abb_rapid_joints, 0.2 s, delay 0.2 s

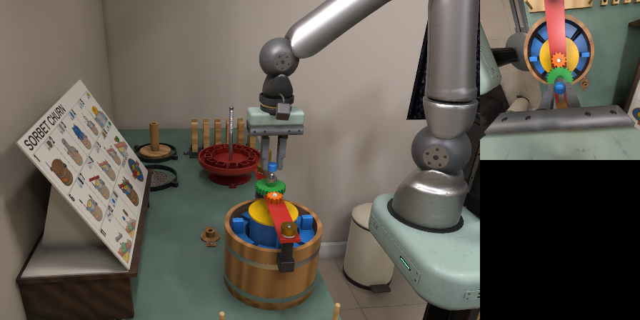R joints 42 4 38 125 -3 52 87, 403 -34 267, 0 0 -100, 100 0 0, 21. Torso joints 534. Base. Camera 596 734 632, -14 -90 -41, -99 14 3
MoveAbsJ [42.1,3.8,38.0,124.8,-2.8,52.5,87.5], vmax, fine, tool0;
g_MoveTo 21.1;
Set_torso [533.8];
Set_base [0.0,0.0,0.0];

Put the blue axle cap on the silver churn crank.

MoveAbsJ [41.4,5.6,37.7,126.2,-4.4,49.6,89.0], vmax, fine, tool0;
g_MoveTo 0.3;
Set_base [0.0,0.2,0.0];
